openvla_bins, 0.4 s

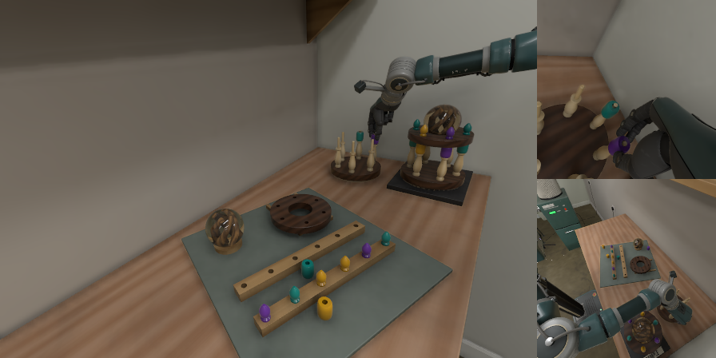R 362 -150 878, 6 89 44, 8 -45 89, 18, tips 15 30 125, 24 63 126, 7 63 126, -10 43 56, -22 42 51. Base. Camera 421, -9 -89 -44

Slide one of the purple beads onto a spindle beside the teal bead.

129 129 128 128 128 128 8 129 128 128 128 128 127 128 128 128 128 128 128 128 128 128 128 128 128
